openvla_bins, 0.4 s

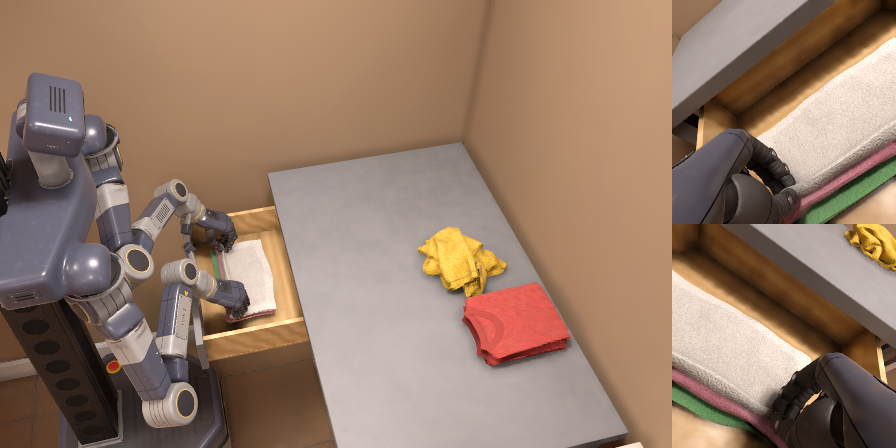R -277 218 1776, -7 61 79, 97 -14 20, 0, tips 17 44 122, 20 61 126, 4 58 124, -13 54 122, -27 56 109. L -327 69 1916, -4 73 68, -97 13 -20, 0, tips 16 -45 122, 20 -60 126, 3 -59 125, -13 -53 122, -28 -55 109. Base. Camera 2180, 0 -68 -73

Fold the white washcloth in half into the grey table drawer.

128 128 128 128 128 128 17 125 101 139 129 144 134 128 136 131 128 134 128 127 135 128 128 128 128 128 128 128 15 125 155 139 129 113 133 128 119 131 129 123 127 128 123 128 128 128 128
